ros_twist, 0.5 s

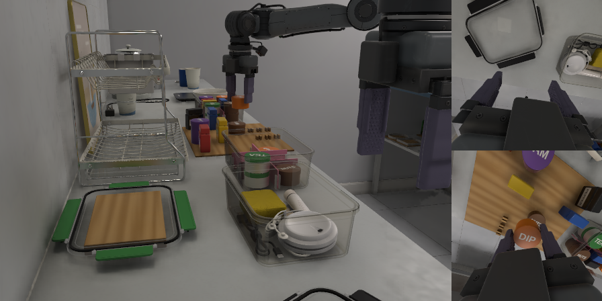R 379 -404 122, 0 -1 -100, 63 -78 0, 51. L 419 409 197, 0 0 -100, 0 -100 0, 94. Base. Camera 674 758 324, -20 -93 -29, -98 21 0

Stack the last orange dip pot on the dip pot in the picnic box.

right_twist: {linear: {x: -0.007, y: 0.234, z: 0.001}, angular: {x: 0.01, y: 0.00, z: 0.09}}
right_gripper: {position: 0.048}
left_twist: {linear: {x: 0.000, y: 0.000, z: 0.000}, angular: {x: 0.00, y: 0.00, z: 0.00}}
left_gripper: {position: 0.094}
cmd_vel: {linear: {x: 0.000, y: 0.000}, angular: {z: 0.000}}
